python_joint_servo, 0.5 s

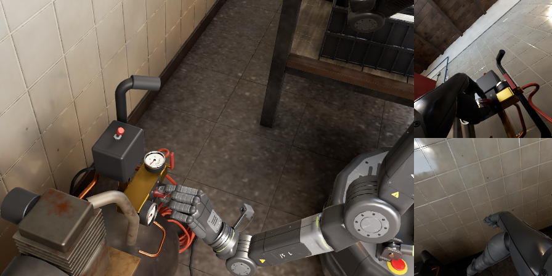R joints 59 19 -25 144 11 -97 90, 555 -82 770, 48 67 -56, 85 -51 12, 96, tips 15 -12 123, 21 106 124, 4 106 125, -13 107 122, -28 104 102. L joints 38 13 -1 36 9 80 11, 614 341 432, 100 0 1, 1 -4 -100, 6, tips 15 -31 124, 16 -59 125, 6 -45 62, -10 -43 56, -22 -42 51. Torso joints 26. Camera 356 872 1211, 21 -67 -72, -93 -36 5
right.servo_j([1.032, 0.336, -0.436, 2.514, 0.195, -1.688, 1.567])
right.gripper.move(0.096)
right.move_thumb(0.015, -0.012, 0.123)
right.move_index(0.021, 0.106, 0.124)
right.move_middle(0.004, 0.106, 0.125)
right.move_ring(-0.013, 0.107, 0.122)
right.move_little(-0.028, 0.104, 0.102)
left.servo_j([0.658, 0.228, -0.024, 0.633, 0.154, 1.405, 0.195])
left.gripper.move(0.006)
left.move_thumb(0.015, -0.031, 0.124)
left.move_index(0.016, -0.059, 0.125)
left.move_middle(0.006, -0.045, 0.062)
left.move_ring(-0.010, -0.043, 0.056)
left.move_little(-0.022, -0.042, 0.051)
torso.move(0.026)

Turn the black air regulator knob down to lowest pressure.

right.servo_j([1.033, 0.336, -0.435, 2.515, 0.196, -1.689, 1.567])
left.servo_j([0.524, 0.041, 0.090, 0.970, 0.491, 1.033, 0.578])
left.gripper.move(0.000)
left.move_thumb(0.022, -0.056, 0.114)
left.move_index(0.020, -0.032, 0.113)
